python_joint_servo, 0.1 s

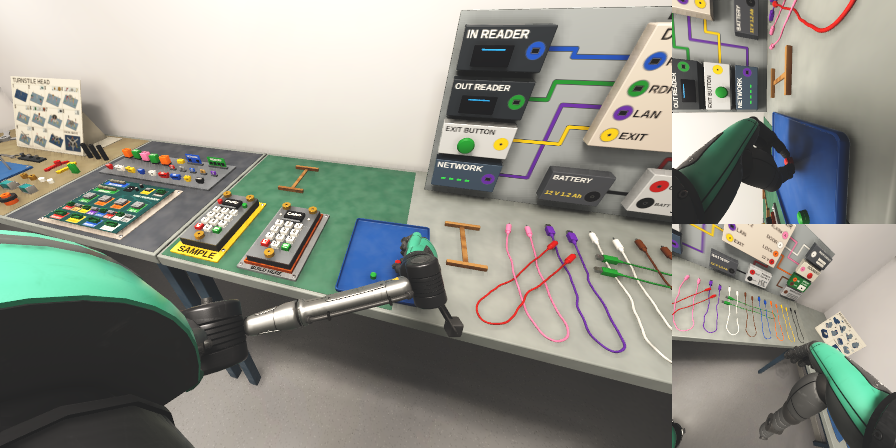R joints 118 106 -67 134 -89 103 -137, 289 -398 362, -1 1 -100, 94 -34 -1, 96, tips 15 -12 123, 21 106 124, 4 106 125, -13 107 122, -28 104 102. L joints 30 25 -48 102 -18 -82 17, 536 167 20, 25 64 -72, -95 30 -7, 2, tips 15 -35 124, 16 -58 125, 7 -44 64, -10 -42 57, -22 -41 52. Torso joints 321. Base. Camera 96 47 505, 64 43 -64, 54 -84 -3
right.servo_j([2.058, 1.854, -1.172, 2.335, -1.552, 1.797, -2.389])
right.gripper.move(0.096)
right.move_thumb(0.015, -0.012, 0.123)
right.move_index(0.021, 0.106, 0.124)
right.move_middle(0.004, 0.106, 0.125)
right.move_ring(-0.013, 0.107, 0.122)
right.move_little(-0.028, 0.104, 0.102)
left.servo_j([0.515, 0.428, -0.837, 1.786, -0.320, -1.434, 0.295])
left.gripper.move(0.002)
left.move_thumb(0.015, -0.035, 0.124)
left.move_index(0.016, -0.058, 0.125)
left.move_middle(0.007, -0.044, 0.064)
left.move_ring(-0.010, -0.042, 0.057)
left.move_little(-0.022, -0.041, 0.052)
torso.move(0.321)
base.move(0.000, 0.000, 0.000)

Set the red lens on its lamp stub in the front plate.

left.servo_j([0.515, 0.427, -0.839, 1.782, -0.325, -1.432, 0.296])
left.gripper.move(0.000)
left.move_thumb(0.015, -0.040, 0.122)
left.move_index(0.016, -0.053, 0.123)
left.move_middle(0.006, -0.044, 0.064)
left.move_ring(-0.010, -0.042, 0.058)
left.move_little(-0.021, -0.041, 0.053)
